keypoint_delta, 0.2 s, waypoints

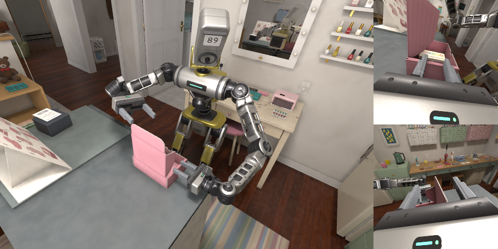R -132 389 548, 67 11 -74, -72 -16 -67, 82. L 15 593 501, -81 7 58, 58 1 82, 40. Base. Camera 670, 4 60 80, 100 -7 0

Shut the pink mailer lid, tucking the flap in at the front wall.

R497506488492459477475486493 L499511501500506500500508500 B500500500
